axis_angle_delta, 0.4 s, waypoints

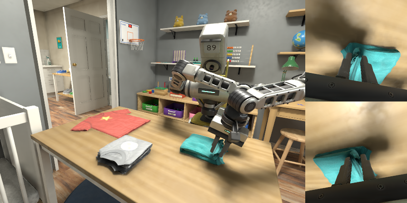R 361 138 830, 12 -22 -97, 10 97 -20, 22. L 473 139 829, -12 -24 -96, 2 -97 24, 22. Base. Camera 1018 207 1143, -81 -53 -26, -55 84 2

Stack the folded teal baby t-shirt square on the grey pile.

right position: -1.1 -0.3 2.7; rotation: 0.27 -0.27 -0.93 26.1; gripper: 3.4
left position: 0.0 0.0 2.8; rotation: 0.98 0.07 0.17 3.1; gripper: 3.4
base: 0.0 0.0 0.0
